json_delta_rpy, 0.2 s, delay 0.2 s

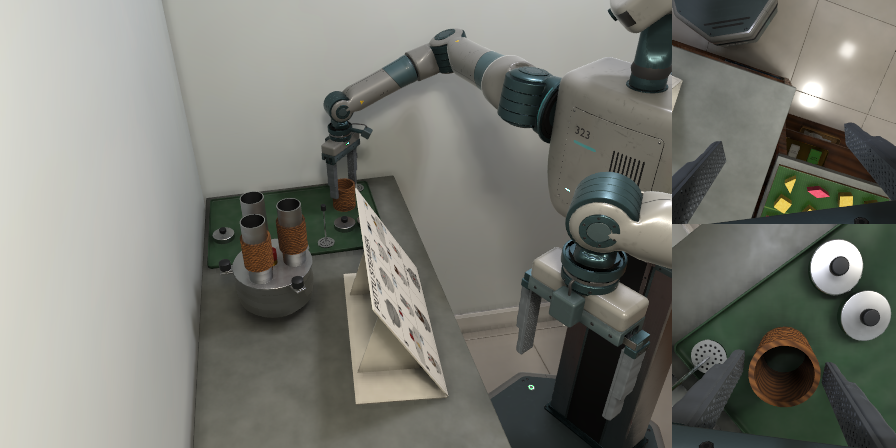R 207 -758 70, 0 1 -100, 94 34 0, 84. L 547 250 399, 0 0 -100, 0 100 0, 128. Base. Camera 1088 548 1050, -44 -69 -58, -82 57 -5

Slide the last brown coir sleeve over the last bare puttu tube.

{}
